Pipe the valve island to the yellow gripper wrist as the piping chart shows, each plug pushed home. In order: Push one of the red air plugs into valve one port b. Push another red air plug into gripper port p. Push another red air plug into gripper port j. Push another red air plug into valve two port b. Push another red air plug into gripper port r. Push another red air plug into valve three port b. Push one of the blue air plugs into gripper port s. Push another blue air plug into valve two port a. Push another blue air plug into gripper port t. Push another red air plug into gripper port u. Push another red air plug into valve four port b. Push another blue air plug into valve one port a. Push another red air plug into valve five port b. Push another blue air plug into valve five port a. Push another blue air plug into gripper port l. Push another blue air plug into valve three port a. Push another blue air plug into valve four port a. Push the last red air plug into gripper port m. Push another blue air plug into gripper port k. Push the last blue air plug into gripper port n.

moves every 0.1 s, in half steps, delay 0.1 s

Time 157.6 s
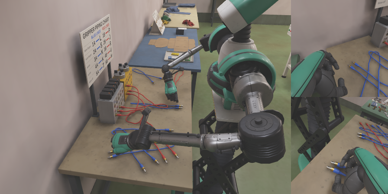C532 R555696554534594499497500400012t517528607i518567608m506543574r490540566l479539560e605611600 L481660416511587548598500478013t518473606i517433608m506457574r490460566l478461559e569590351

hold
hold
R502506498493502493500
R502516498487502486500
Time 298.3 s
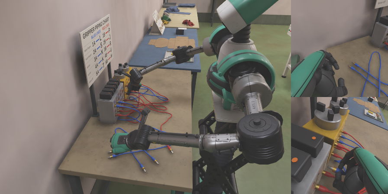C532 R475681553468595502521505598001t519534607i519556609m507545563r490543556l478542551e556621571 L480660416511587548597500478013t518473606i517433608m506457574r490460566l478461559e568590350

hold
R498496500500498500500
R494494501500496500500
R490494502500496502500
R486494503500496502500
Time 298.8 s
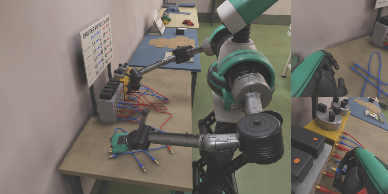C532 R474680553468595502518505598001t519534607i519556609m507545563r490543556l478542551e556621571 L480660416511587548597500478013t518473606i517433608m506457574r490460566l478461559e568590350

R488496502
R490498502
hold
hold
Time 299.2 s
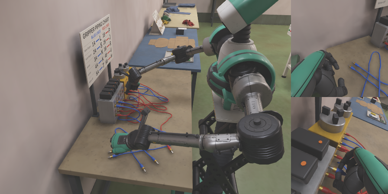C532 R472680553467595501517505598001t519534607i519556609m507545563r490543556l478542551e556620570 L480660416511587548598500478013t518473606i517433608m506457574r490460566l478461559e568590350

hold
R504500501
R508500500
R506504501500504498500
R502504500
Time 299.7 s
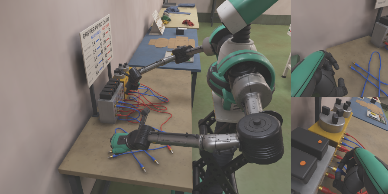C532 R473680554468595502518505598001t519534607i519556609m507545563r490543556l478542551e556621570 L480660416511587548597500478013t518473606i517433608m506457574r490460566l478461559e568590350

R496502499500502500500
R492502502
R492500502
Rt505523487
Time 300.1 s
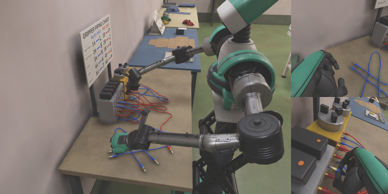C532 R473681554468595502519504598001t519534607i519556609m507545563r490543556l478542551e556621569 L480660416511587548597500478013t518473606i517433608m506457574r490460566l478461559e568590350

hold
hold
R496498501
R500498500
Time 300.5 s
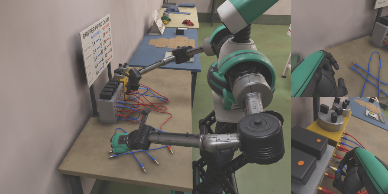C532 R473681553468595502519504598001t519535607i519556609m507545563r490543556l478542551e556621570 L480660416511587548597500478013t518473606i517433608m506457574r490460566l478461559e568590350

R504498499498498502500
R506496499499496506500
R502494500501494506500
R496494501501494504500
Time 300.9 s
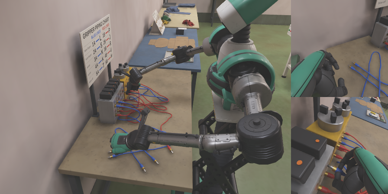C532 R473680553465594501517505598001t520534608i519556609m507545563r490543556l478542551e557621572 L480660416511587548598500478013t518473606i517433608m506457574r490460566l478461559e568590350

R492496502
R492498502500500502500
R492498502
hold
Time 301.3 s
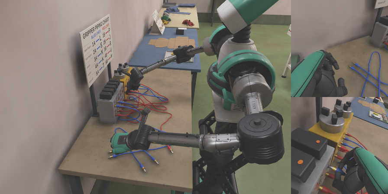C532 R472680553464593501515505599001t520534608i519556609m507545563r490543556l478542551e557621572 L480660416511587548598500478013t518473606i517433608m506457574r490460566l478461559e568590350

hold
hold
hold
hold
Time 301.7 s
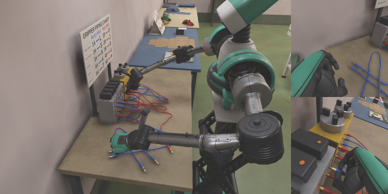C532 R472680553463593501515505599001t520535608i519556609m507545563r490543556l478542551e557621572 L480660416511587548597500478013t518473606i517433608m506457574r490460566l478461559e568590350

R498498500501502504500
R498498500502504508500
R498500502503506514500i506478482
R495500503503508516500
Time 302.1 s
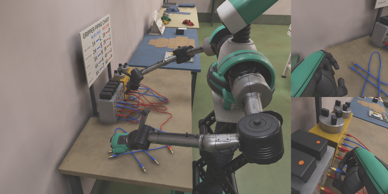C532 R472680553459591502517505598001t520535608i518556609m507545563r490543556l478542551e558622572 L480660416511587548597500478013t518473606i517433608m506457574r490460566l478461559e568590350

R493498504502508512500
R491496504
R493498504501502504500
hold
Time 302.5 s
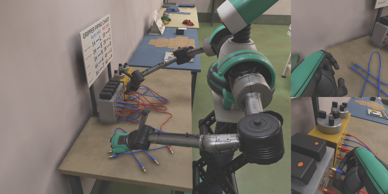C532 R471680553454588505519505598001t520534608i518556609m507545563r490543556l478542551e558623571 L480660416511587548597500478013t518473606i517433608m506457574r490460566l478461559e568590350

hold
R489496504500504500500
R478496504500506500500
R471494506500506502500e480490482
